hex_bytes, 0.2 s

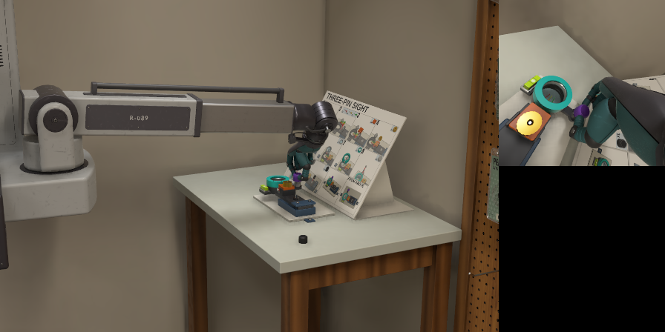R 137 679 2228, 0 100 -2, -41 2 91, 4, tips 18 30 105, 18 64 105, 7 32 70, -8 28 65, -17 31 56. Base. Camera 733, 0 28 96, 100 0 0

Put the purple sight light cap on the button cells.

80080281D88C7B77E5FFF800800800800800800800800800800800800800800800800800800
